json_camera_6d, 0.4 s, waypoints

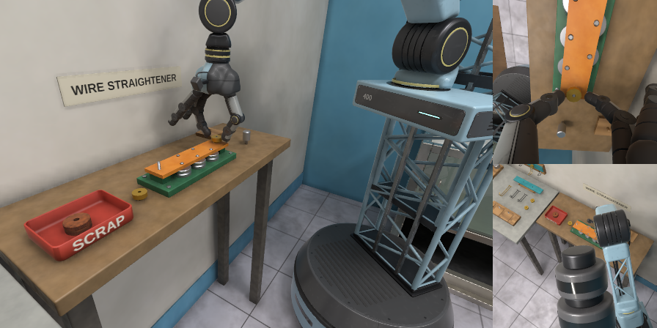R -81 -88 710, -7 89 45, -89 -26 37, 36, tips 0 -31 176, 30 122 159, 0 28 178, -30 124 157. Camera 307, 4 -90 -43
{"arm": {"position": [-0.081, -0.088, 0.710], "rotation": [-0.448, 0.378, -0.810, -0.891, -0.260, 0.371], "gripper": 0.036, "thumb": [0.000, -0.031, 0.176], "index": [0.030, 0.122, 0.159], "middle": [0.000, 0.028, 0.178], "ring": [-0.030, 0.124, 0.157]}}

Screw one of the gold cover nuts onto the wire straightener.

{"arm": {"position": [-0.081, -0.088, 0.710], "rotation": [0.360, 0.422, -0.832, -0.930, 0.095, -0.354], "gripper": 0.036, "thumb": [0.000, -0.031, 0.176], "index": [0.030, 0.125, 0.157], "middle": [0.000, 0.028, 0.178], "ring": [-0.030, 0.124, 0.158]}}
